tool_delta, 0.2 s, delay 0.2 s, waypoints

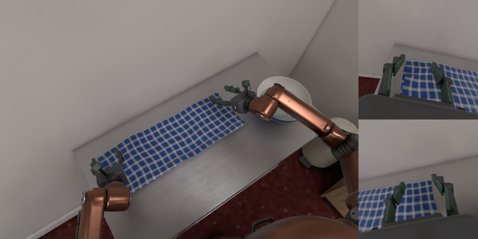R 197 989 681, -51 57 64, 79 1 61, 85. L -289 989 369, -37 57 73, 89 -1 46, 84. Camera 1088, 1 88 48, 100 -1 0

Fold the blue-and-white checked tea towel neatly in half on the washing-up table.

R506496456501500498499 L507505455500499501501
